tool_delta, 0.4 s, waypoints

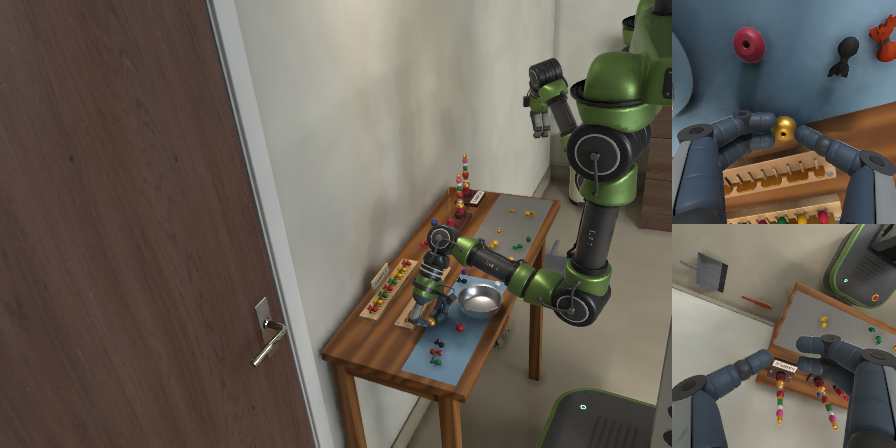R 528 851 1827, 0 100 0, -4 0 -100, 24, tips 0 -21 129, 12 20 130, -12 20 131. L 93 1073 1239, 0 100 0, -78 0 -62, 18, tips 0 19 129, 12 -16 131, -12 -16 131. Base. Camera 1880, -8 51 86, 99 15 0

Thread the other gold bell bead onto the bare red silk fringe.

R500500500500500500499t500500500i500500500m500501500 L459441446500500512485t500497499i500503499m500502499 B500500500
